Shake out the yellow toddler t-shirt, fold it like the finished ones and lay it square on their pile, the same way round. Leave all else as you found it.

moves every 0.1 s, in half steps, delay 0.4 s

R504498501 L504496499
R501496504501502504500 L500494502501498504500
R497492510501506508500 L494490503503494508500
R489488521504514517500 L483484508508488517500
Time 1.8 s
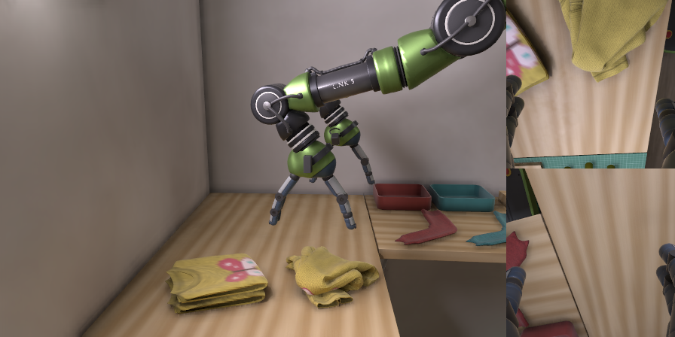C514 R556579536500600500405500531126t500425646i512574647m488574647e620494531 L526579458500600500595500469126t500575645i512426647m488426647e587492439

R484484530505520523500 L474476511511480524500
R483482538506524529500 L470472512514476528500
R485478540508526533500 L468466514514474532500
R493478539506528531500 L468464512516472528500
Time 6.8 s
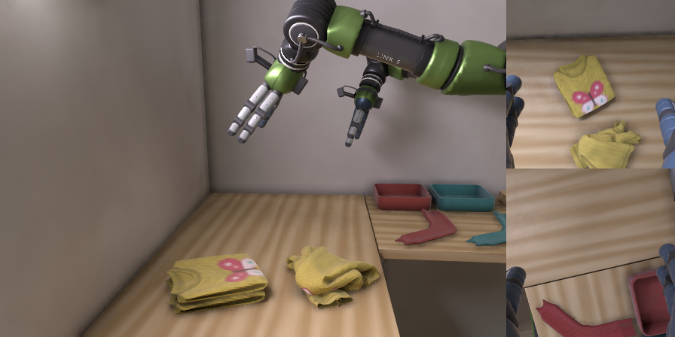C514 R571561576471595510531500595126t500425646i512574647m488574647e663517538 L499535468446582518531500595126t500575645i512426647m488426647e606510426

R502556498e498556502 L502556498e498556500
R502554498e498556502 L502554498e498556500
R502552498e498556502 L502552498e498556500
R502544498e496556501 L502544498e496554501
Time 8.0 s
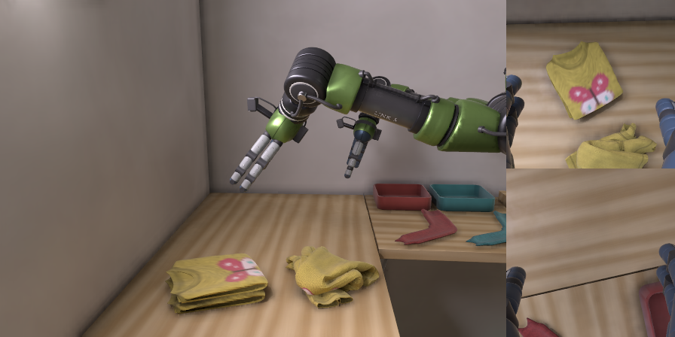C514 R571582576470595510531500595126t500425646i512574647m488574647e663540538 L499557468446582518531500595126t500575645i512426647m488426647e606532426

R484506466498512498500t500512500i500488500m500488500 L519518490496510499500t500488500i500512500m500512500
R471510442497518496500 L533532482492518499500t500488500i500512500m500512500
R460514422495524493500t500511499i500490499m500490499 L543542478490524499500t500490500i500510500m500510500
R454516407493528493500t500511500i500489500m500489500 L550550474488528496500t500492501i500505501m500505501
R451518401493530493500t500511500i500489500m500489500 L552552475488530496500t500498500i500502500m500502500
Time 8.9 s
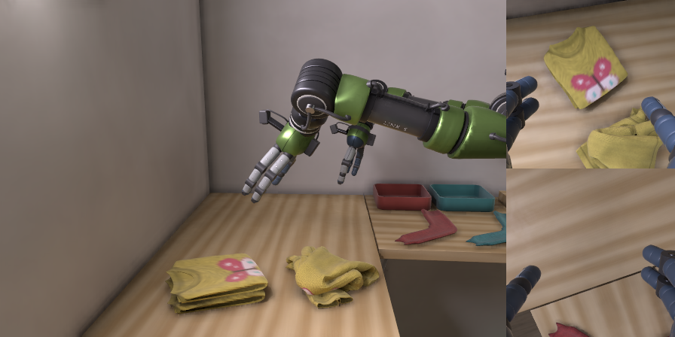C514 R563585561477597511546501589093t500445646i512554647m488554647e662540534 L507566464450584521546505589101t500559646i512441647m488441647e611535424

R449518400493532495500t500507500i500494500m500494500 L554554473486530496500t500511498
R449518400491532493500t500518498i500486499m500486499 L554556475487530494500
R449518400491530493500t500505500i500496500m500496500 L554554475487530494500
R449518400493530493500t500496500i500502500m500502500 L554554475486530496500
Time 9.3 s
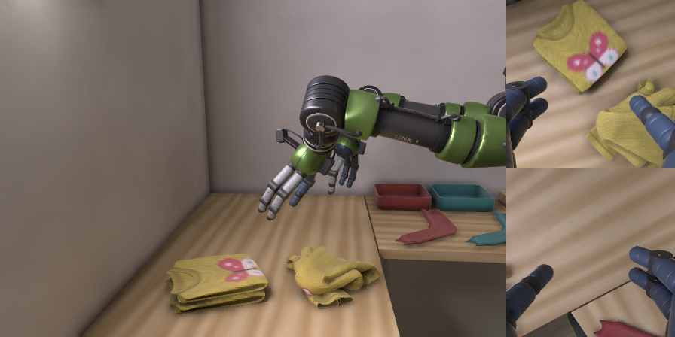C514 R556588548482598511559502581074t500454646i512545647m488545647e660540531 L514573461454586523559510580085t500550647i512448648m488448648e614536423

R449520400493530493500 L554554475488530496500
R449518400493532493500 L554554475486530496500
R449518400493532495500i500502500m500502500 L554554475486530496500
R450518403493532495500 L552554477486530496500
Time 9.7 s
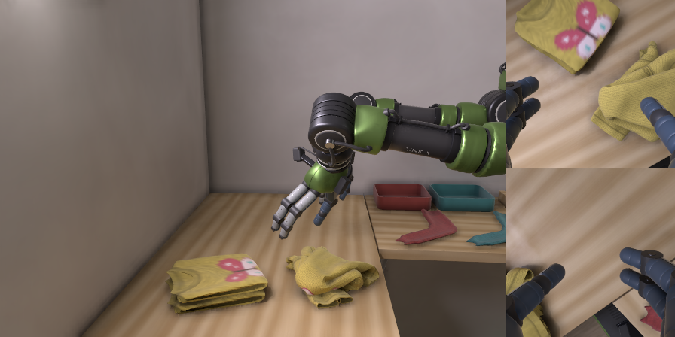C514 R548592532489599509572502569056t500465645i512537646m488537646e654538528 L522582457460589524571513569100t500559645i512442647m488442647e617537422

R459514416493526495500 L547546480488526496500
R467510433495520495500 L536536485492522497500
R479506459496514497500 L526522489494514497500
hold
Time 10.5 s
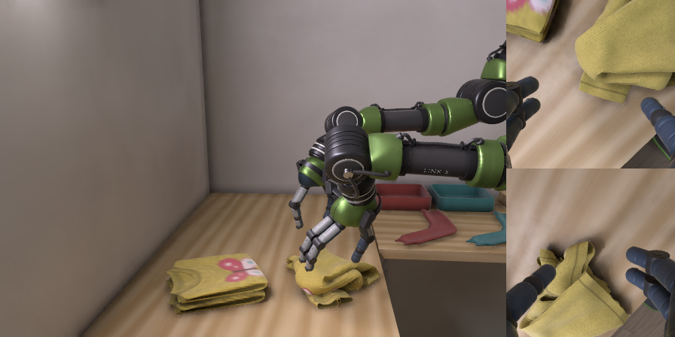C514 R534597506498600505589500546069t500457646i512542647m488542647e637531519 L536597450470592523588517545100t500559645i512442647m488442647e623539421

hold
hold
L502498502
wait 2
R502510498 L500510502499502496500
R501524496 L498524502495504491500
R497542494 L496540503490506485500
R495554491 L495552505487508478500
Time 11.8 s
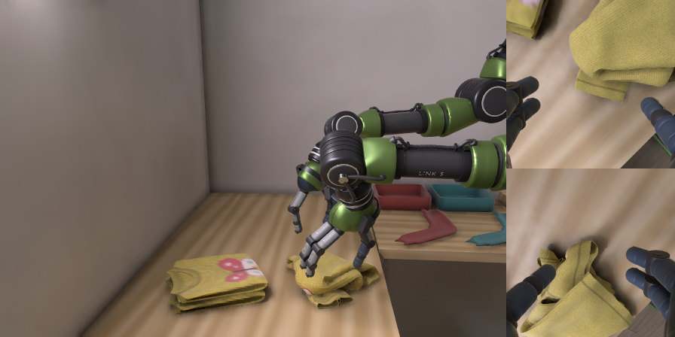C514 R534600505498600505589500545069t500456646i512543647m488543647e636530518 L536600450474594521589515542100t500559645i512442647m488442647e620538421

R501542496 L501540504493504489500
R503536496 L501536506495502491500
R502528498 L501528504495502493500
R502520500 L503520504497502494500
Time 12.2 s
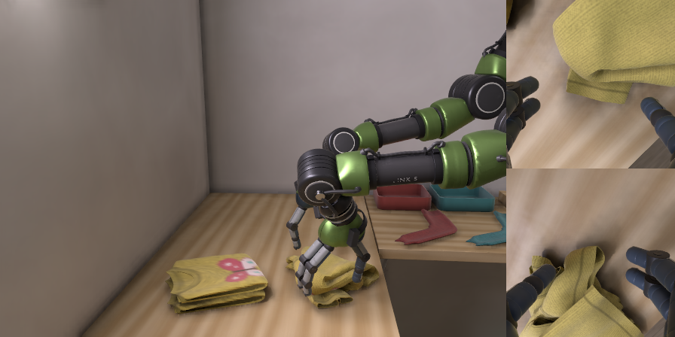C514 R533611504498600505589500546069t500456646i512543647m488543647e631527517 L535610451489598515593505538100t500559645i512442647m488442647e607533424

hold
L504504503
hold
hold
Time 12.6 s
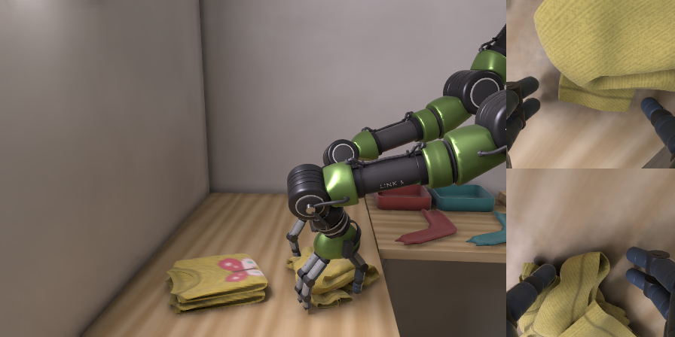C514 R533616503498600505589500546069t500456646i512543647m488543647e629525517 L535616451494599512593501536100t500559645i512442647m488442647e603530425

hold
hold
Lm500501500
Rt500505500i500495500m500495500 L502500500500500500500t500494500i500504500m500505500
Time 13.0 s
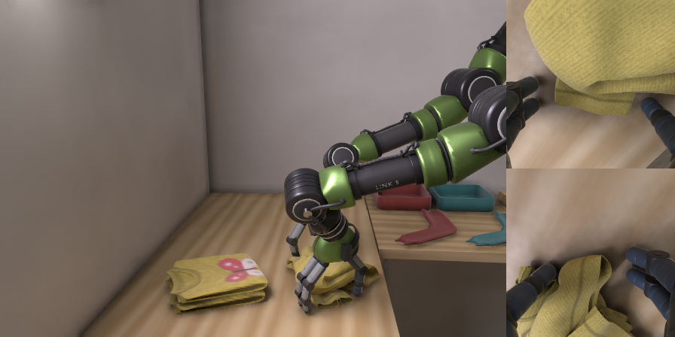C514 R533617503498600505589500546069t500456646i512543647m488543647e627524517 L535617452496599512594500535100t500559645i512442647m488442647e600529426

hold
Rt500505500i500495500 Li500504500m500505500
Rt500505500i500495500m500495500 Lt500494500i500504500m500506500
Rt500505500i500495500m500495500 Lt500494500i500504500m500506500
Rt500505500i500495500m500495500 Lt500494500i500504500m500506500
Rt500505500i500495500m500495500 Lt500494500i500505500m500507501
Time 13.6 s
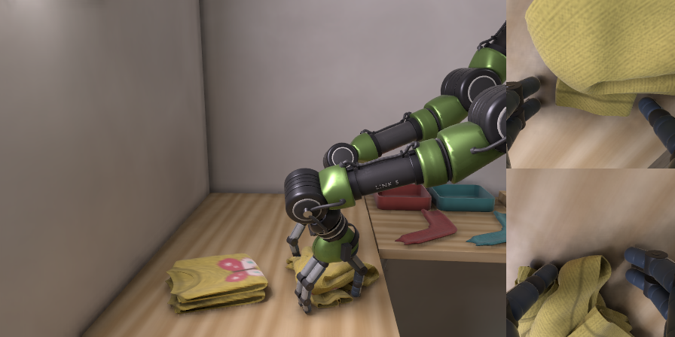C514 R533617503498600505589500546063t500460646i512539647m488541646e627524517 L535617452495599511593500536093t500555645i512445647m488443646e600529426

Rt500505500i500495500m500495500 Lt500495500i500505500m500507501
Rt500505500i500495500m500495500 Lt500495500i500505500
Rt500505500i500495500m500495500 Lt500495500i500505500m500506500
Rt500505500i500495500m500495500 Lt500495500i500505500
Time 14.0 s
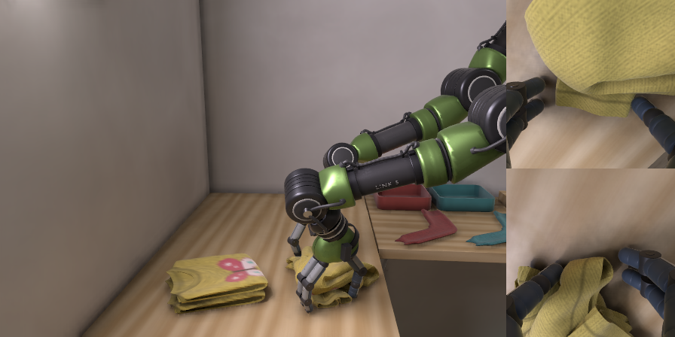C514 R533617503498600505589500546053t500466646i512534647m488538646e627524517 L535617452495599511593500535083t500548645i512449647m488447646e600529426

Rt500505500i500495500m500495500 Lt500495500i500505500m500505500
Rt500505500i500495500m500495500 Lt500495500i500505500m500506500
Rt500505500i500495500m500495500 Lt500495500i500505500
Rt500505500i500495500m500495500 Lt500495500i500505500m500506501
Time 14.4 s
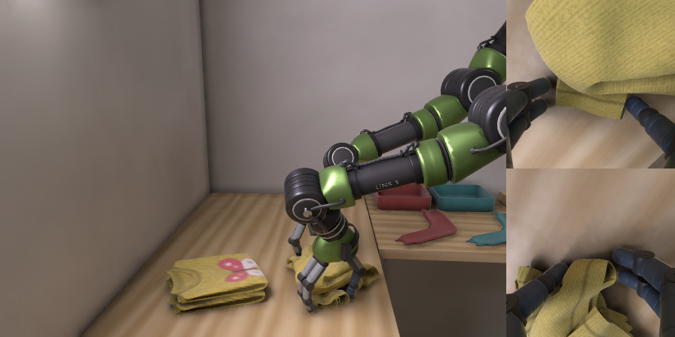C514 R533617503498600505589500546044t500470646i512529647m488534646e627524517 L535617452495599511594501535074t500543645i512454647m488450646e600529426

Rt500505500i500495500m500495500 Lt500495500i500505500m500506501
Rt500505500i500495500m500495500 Lt500495500i500505500
Rt500505500i500495500m500495500 Lt500495500i500505500
Rt500505500i500495500m500495500 Lt500495500i500505500m500505500
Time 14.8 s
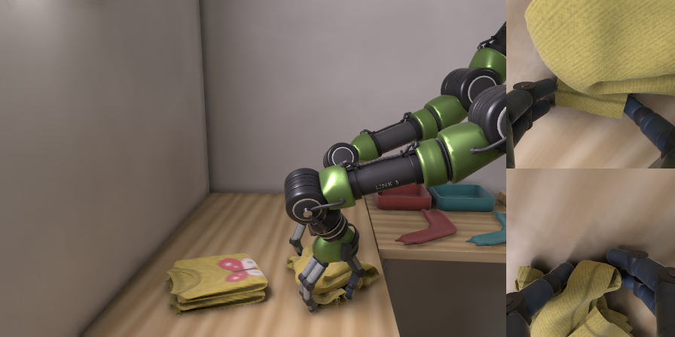C514 R533617503498600505589500546034t500476646i512523647m488531646e627524517 L535617452495599511594501535064t500538645i512460647m488453646e600529426

Rt500505500i500495500m500495500 Lt500495500i500505500
Rt500506500i500495500m500495500 Lt500495500i500505500m500505500
Rt500506500i500495500m500495500 Lt500495500i500505500m500505500
Rt500506500i500494500m500495500 Lt500495500i500505500
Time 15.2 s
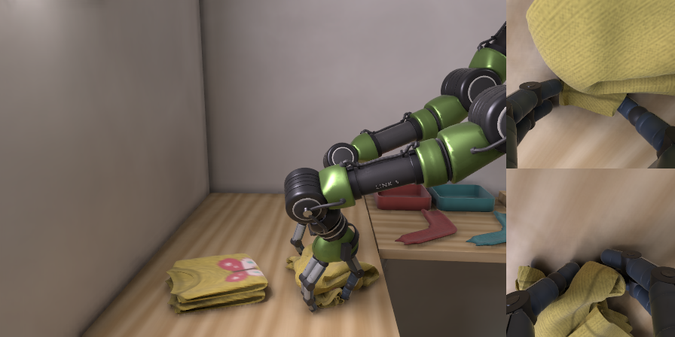C514 R533617503498600505589500546022t500482646i512517647m488525646e627524517 L535617452495599511593501535054t500531645i512466647m488455647e600529426

Rt500506500i500494500m500495500 Lt500495500i500505500m500505500
Rt500506500i500494500m500495500 Lt500495500i500506500m500505500
Rt500506500i500494500m500495500 Lt500495500i500505500m500505500
Rt500506500i500494500m500495500 Lt500495500i500506500m500505501
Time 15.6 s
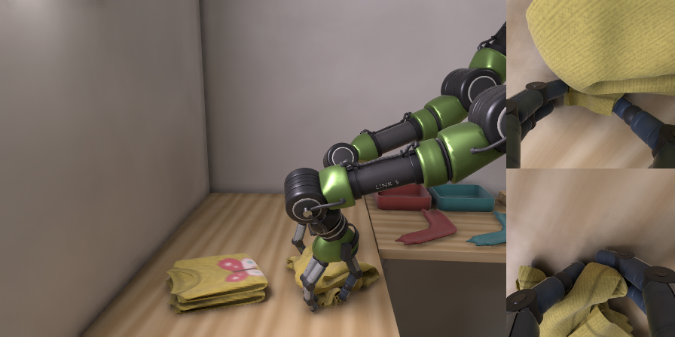C514 R533617503498600505589500546012t500487646i512512647m488520646e627524517 L535617452495599511594501535046t500526645i512470647m488456646e600529426

Ri500494499m500495500 Lt500495500i500506500m500500501
Rt500504499m500495500 Lt500495500i500506500
Rm500495500 Lt500495500i500506500
Rm500495500 Lt500495500i500506500
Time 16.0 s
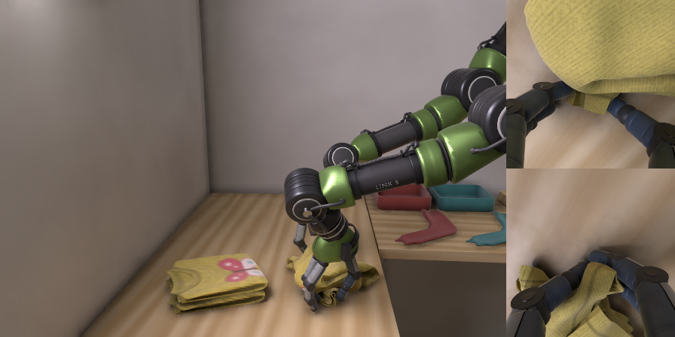C514 R532617503498600504589500546000t500494646i512506647m488514647e627524517 L535617452495599511594501535035t500520645i512477647m488458646e600529426

Rm500494500 Lt500495500i500506500
Rm500494500 Lt500495500i500506500
Rm500493499 Lt500495500i500506500
Rt500503499m500492499 Lt500495500i500506500
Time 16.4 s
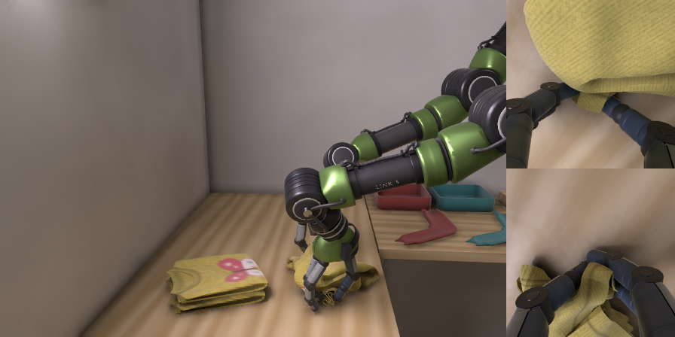C514 R532617503497600504589500546000t500496647i512505648m488510647e627524517 L535617452495599511594501535026t500514645i512483647m488458647e600529426

Rt500504498m500496498 Lt500495500i500507499
Rt500514493i500488495m500488495 L502500500t500494500i500507499
Rt500525485i500480489m500480489 Lt500494500i500508499
Rt500531479i500475485m500474486 Lt500497499i500504499
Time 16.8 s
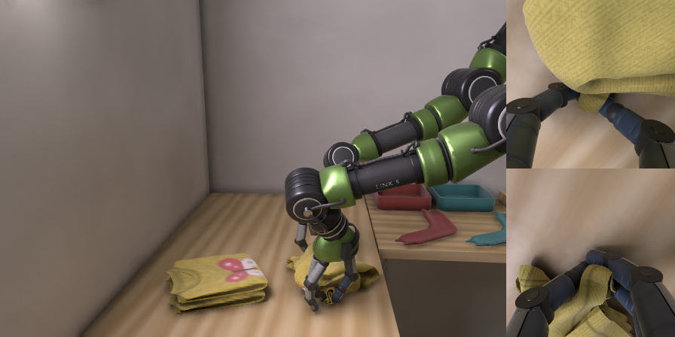C514 R533617503498600504589500546000t500495647i512504648m488508648e628524517 L535617452495599511593501535019t500509646i512489647m488458647e600529426

Lt500486493i500513494m500511499
Rm500475486 Lt500475485i500523489m500521497
Lt500469478i500529484m500527494
Lt500470480m500521495
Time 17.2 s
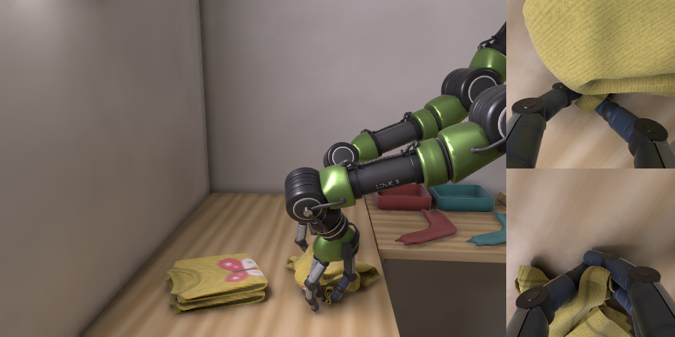C514 R533617503498600504589500546000t500498645i512500646m488507647e627524517 L535617452496599511594500535015t500507647i512490649m488458647e600529426

Lt500472481i500532484m500512497
Lt500475483
Li500534483
Lt500477484i500536482
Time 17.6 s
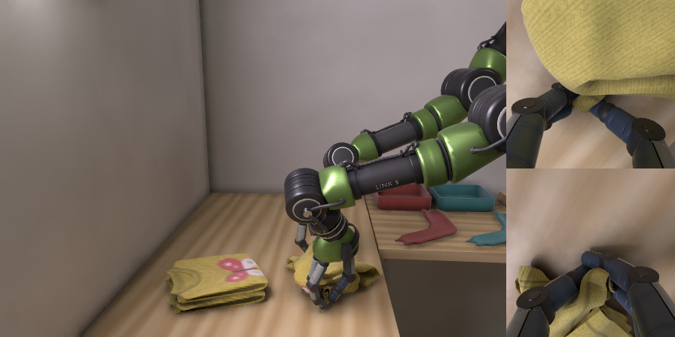C514 R533617503498600504589500546000t500498645i512500646m488507647e627524517 L535617452496599512594500535000t500500644i512489649m488479643e600529426

hold
hold
Lm500502500
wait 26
R502494502 L503496496500498502500
R503488506 L503490494502498502500
R504478513502498502500 L504480488503498506500
R504468517 L504470486503496506500t500481487i500535482m500501500
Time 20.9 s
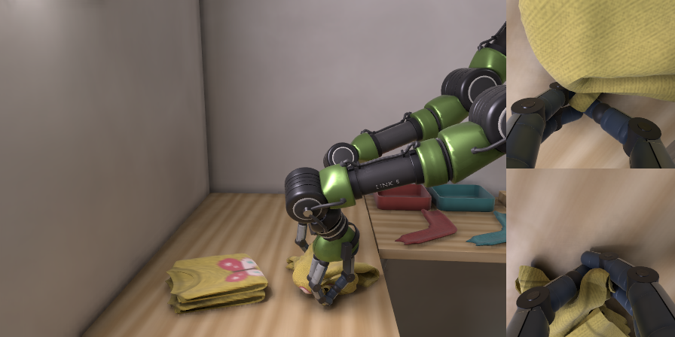C514 R533617503498600504589500546000t500498645i512499646m488507647e627524517 L535617452495599512594500535000t500496642i512487650m488486642e601529426

R508464519504498503500 L506464483503496508500t500486492i500531486m500496502
R506462519504498503500 L506462483505496509500t500491495i500526489m500491502
R508462519504496503500 L507462481505496511500t500493496i500525490m500490502
R506462519 L505464480505496511500m500493501
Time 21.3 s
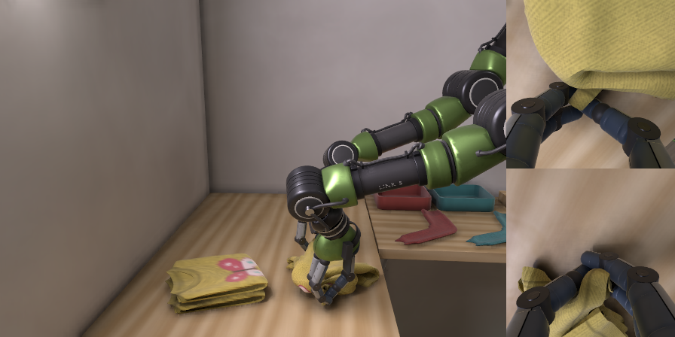C514 R533615505497600505589500546000t500498645i512499646m488507647e630526518 L535615450493599513593502537000t500495642i512487650m488486642e604531425

R506468517502496500500 L504468484503496508500t500492496
R504474513 L504474488503496506500
R503482508
hold
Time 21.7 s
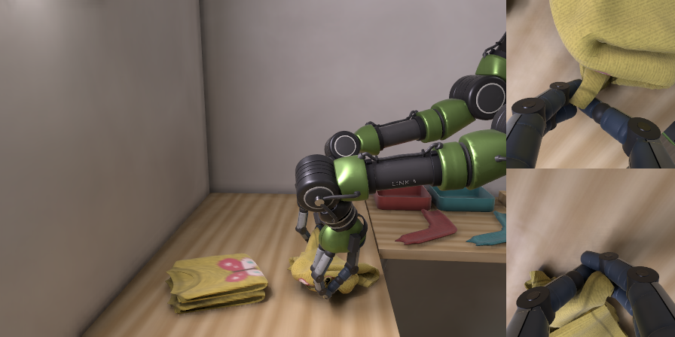C514 R533609508496600507588500548000t500498645i512499646m488507647e634529519 L536609447487598515592506539000t500496642i512487651m488477644e611535422

hold
hold
hold
hold
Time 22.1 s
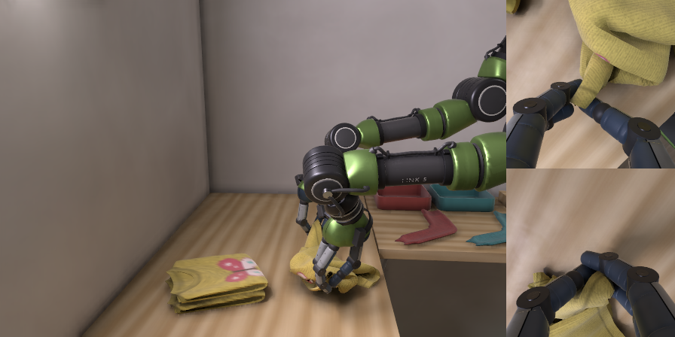C514 R534606509496600507587500549000t500498645i512499646m488507647e635530519 L536606446484597516591508540000t500496643i512487651m488476644e613536421

R506486503502500502500 L502486500501498504500
R507472505501498504500 L502472500503496508500
R513452508501498506500 L502452502506494515500
R517438510503498506500 L503438504510490519500
R518426513503496508500 L501426506511490522500
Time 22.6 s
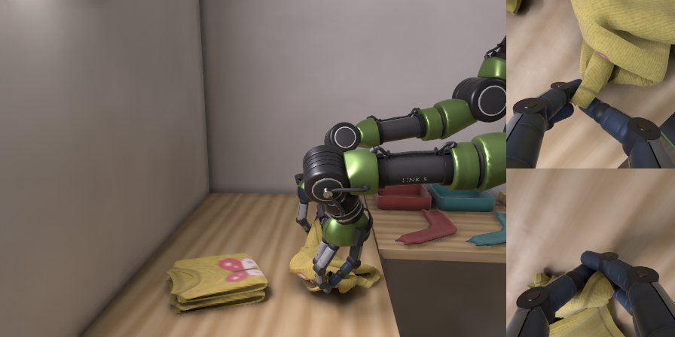C514 R534606509496600507587500549000t500498645i512499646m488507647e636530519 L536606446484597516591508541000t500496643i512487651m488476644e614536421

R520422515503496508500 L503422508513488524500
R520422515503496508500 L501420510511488524500
R520422517503496508500 L501422510511488524500
R520422517503496508500 L501422510513488524500
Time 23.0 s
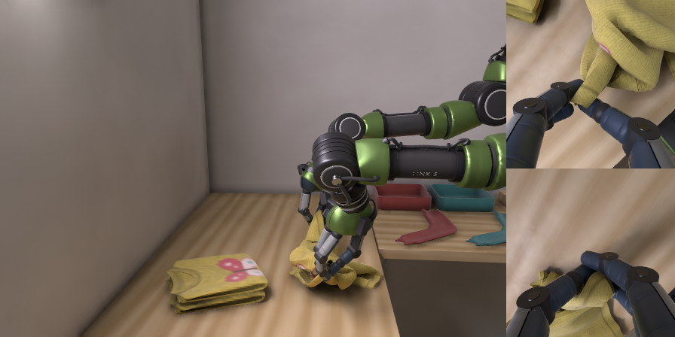C514 R535597511492599509587503550000t500498645i512499646m488507647e641533520 L535597446475595519588514545000t500496642i512487651m488476644e620539420

R518420519503496508500 L503424510513490524500
R518422519505496509500 L500422512513490524500
R517422520505496511500 L500424512511490524500
R517424522506496513500 L500422514511490520500
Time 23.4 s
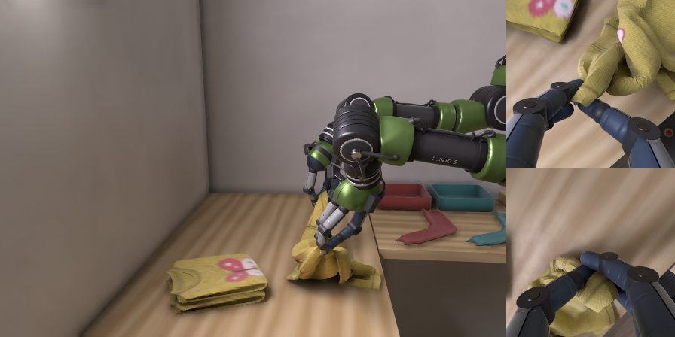C514 R538585513487599510585506552000t500498645i512499646m488507647e647536521 L535585448462589523583522552000t500496642i512487651m488476644e628541420

R517424522506496513500 L500424514510492517500
R515422522506496515500 L500422516510494515500
R517424522506496515500 L500424518508496515500
R517424524508496515500 L500424518508496515500
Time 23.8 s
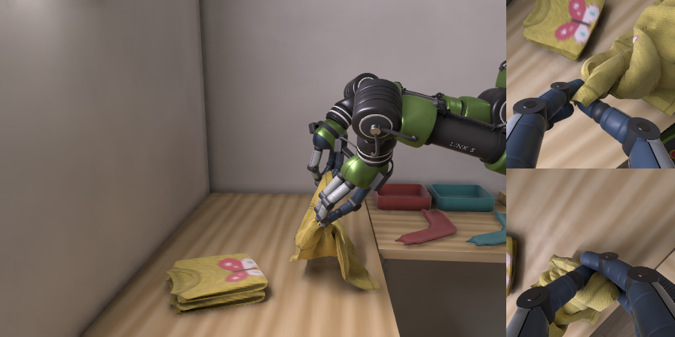C514 R540575516482598512584509553000t500498645i512499646m488507647e650537521 L534575449451583526577528557000t500496642i512487651m488476644e632542419

R517424524508496517500 L499424520508496515500
R517424526508496517500 L501424520508494515500
R517424526508496517500 L501424522508494515500
R518424529508496515500 L501426524510494515500
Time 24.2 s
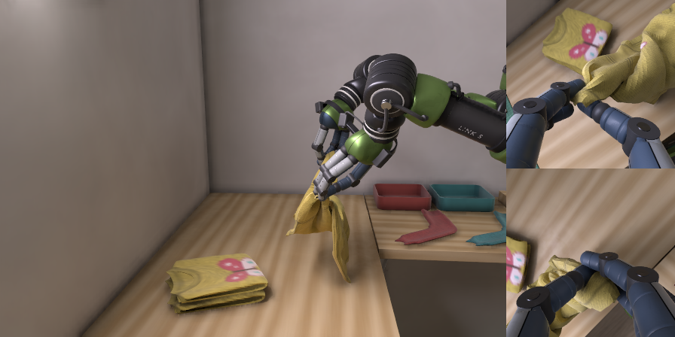C514 R542561520473595515581515556000t500499645i512499646m488507647e654538522 L533561452442577528572532561000t500496642i512487651m488476644e634542419

R516424528508496515500t500527481 L499426524510496515500
R518426529508496515500 L501426526510496515500
R518426529508496517500 L501426526508496515500
R518426531508496517500 L500424528508496515500
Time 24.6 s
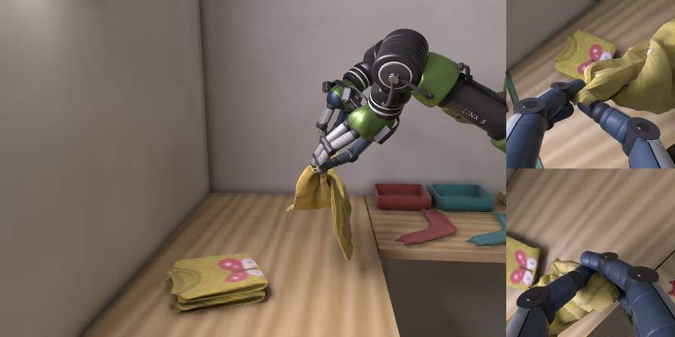C514 R544551523465592517579519558000t500499645i512499646m488507647e656539523 L533551455436571529568535565000t500496642i512487651m488476644e634542419

R518426531508496517500 L500424528508494515500
R518426533508496515500 L500426530510494515500
R518426535508496515500 L500426530510496515500
R518426535508496515500 L500426532510496515500
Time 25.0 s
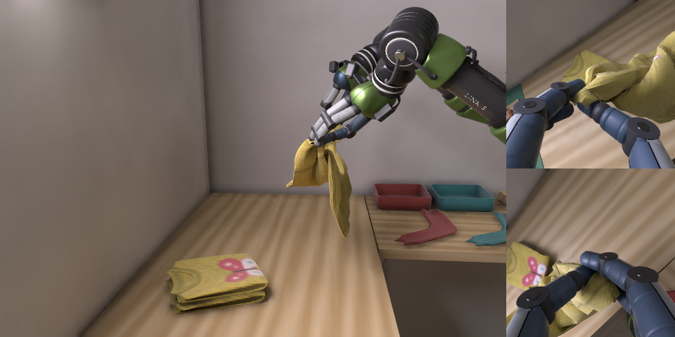C514 R546539528456588520576524561000t500499644i512499646m488507647e657539524 L533539459430564531563537568000t500496642i512487651m488476644e634542420

R518426535508496517500 L502428533508496515500
R518428535508496517500 L501428534508496515500
R518430535506494517500 L502428533508496515500
R514438532506496513500 L500438530508496513500
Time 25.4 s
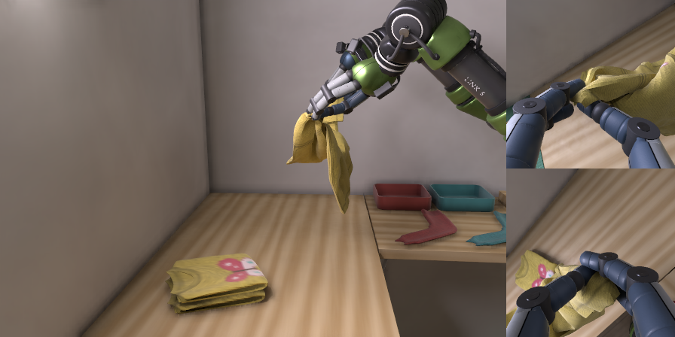C514 R548528533449583523572527564000t500499644i512499645m488507647e658540525 L532528464424557531558539572000t500496642i512487651m488476644e632542421

R511450526505496511500 L501452524507496509500
R508468515 L502468516505498507500
hold
R504492503502500502500
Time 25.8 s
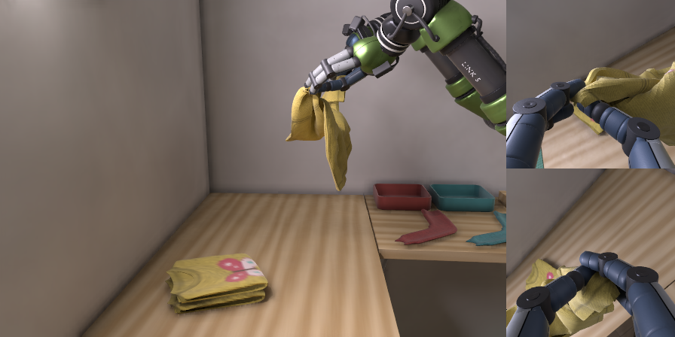C514 R551516539441577524568532566000t500499644i512498645m488507647e657539527 L531516469419549532554540574000t500495642i512487651m488476644e629541423

hold
hold
hold
hold
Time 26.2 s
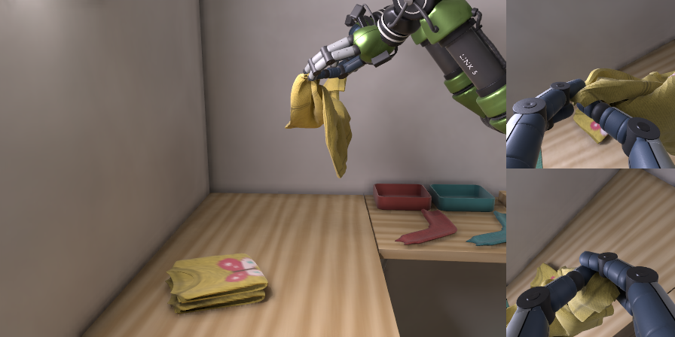C514 R551511541438574525566533568000t500499644i512498645m488507647e656539528 L531511472417546532551540576000t500495642i512487651m488476644e627540424

hold
Ri500481488
hold
hold
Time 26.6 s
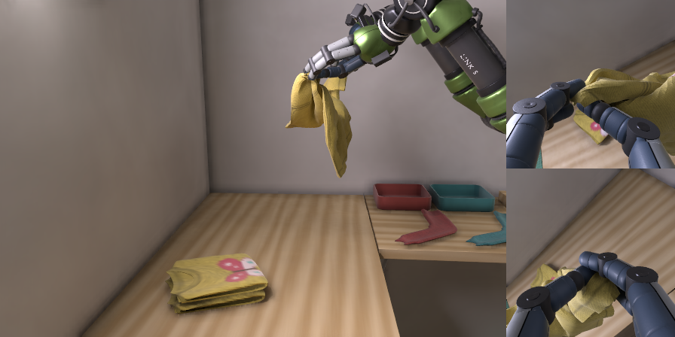C514 R551511541437574525566533568000t500499644i512498645m488507647e656539528 L531511472417546532551540576000t500495642i512487651m488476644e627540424

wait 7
R501502506 L498500498
R502504512500500502500 L494504499
R501508522501500504500 L486508498
R500512530501500506500 L482512498500500502500
R499514536 L478514497
R499516538501500506500 L478514497501498504500
R499516538503500506500 L476514497
R499514536503500506500 L478514497501500504500
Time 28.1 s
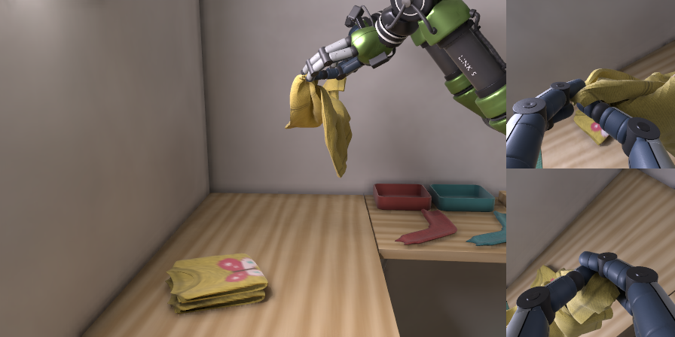C514 R551512543437573525565533568000t500499644i512498645m488507647e657539529 L530512472417546532551540576000t500495642i512487651m488476644e627540424

R500512532 L480512497
R501508526501500504500 L486510498
R502506516
hold
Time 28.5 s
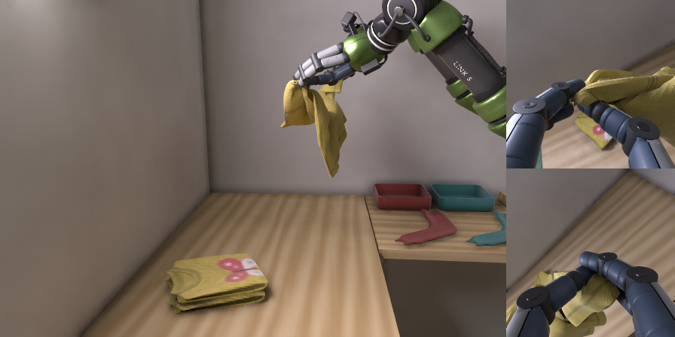C514 R550515549434571526564535568000t500499644i512498645m488507647e659540530 L526515471416544532550540577000t500495642i512487651m488476644e626540424

hold
L502498498
hold
hold
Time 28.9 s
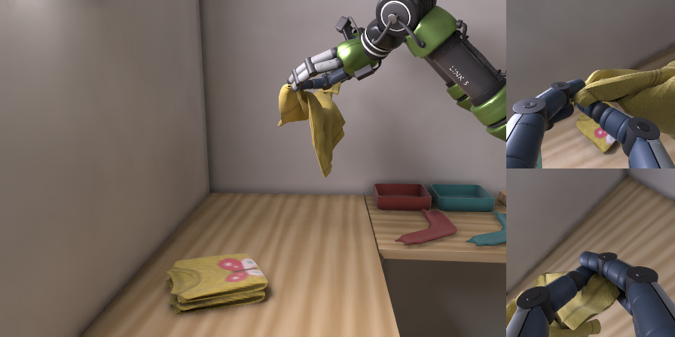C514 R550516553433569526564536568000t500499644i512498645m488507647e661540530 L523516471416543532550541576000t500495642i512487651m488476644e626540424

hold
R492402503 L492402503
R485320506 L485320506
R485318506 L485318504t500491495i500526488m500501500
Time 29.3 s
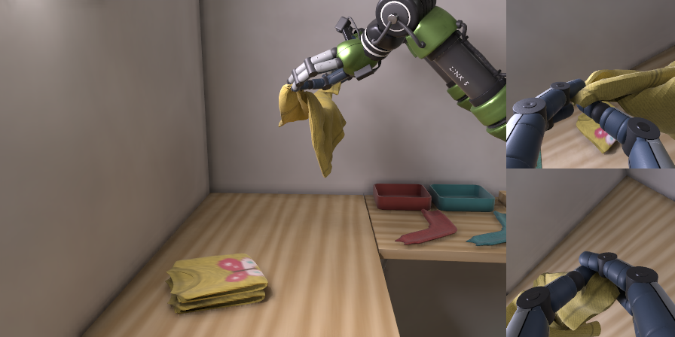C514 R550516554433569526564536568000t500499644i512498645m488507647e661540530 L523516471416543532550541576000t500495642i512487651m488476644e626540424

R494402503 L494402501t500492496i500525489
R512544498 L511546495t500491495i500526488
R532664490 L530664490t500493496i500525489m500499500
R542714485 L540712485
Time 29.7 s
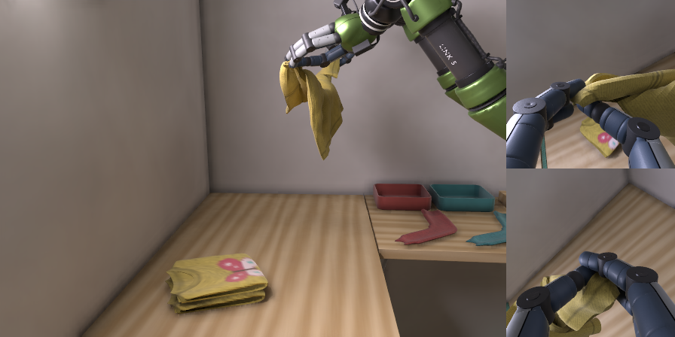C514 R549501554432569526563536569000t500499644i512498645m488507647e653537533 L522501472416543533550541576000t500495642i512487651m488476644e618537426

R536666489 L536664487t500492495i500526488m500500501
R517556496 L515556494t500489493i500528487m500503499
R487416506 L487418504t500486491i500531485m500506498
R466306512 L466306512t500490494i500527487m500502499
